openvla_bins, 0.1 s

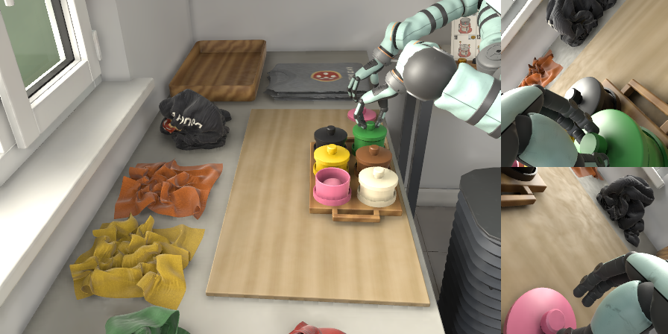R 341 -211 1459, 5 85 53, -99 10 -7, 34, tips 13 16 105, 20 62 105, 5 62 105. L 307 -111 1232, 5 85 53, 99 2 -12, 18, tips 13 -24 104, 20 -54 105, 5 -55 105. Base. Camera 690, -5 -85 -53

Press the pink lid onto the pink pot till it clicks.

128 128 128 128 128 128 106 128 128 128 128 128 128 128 128 128 128 128 128 128 128 128 10 128 128 128 128 128 128 128 128 128 128 128 128
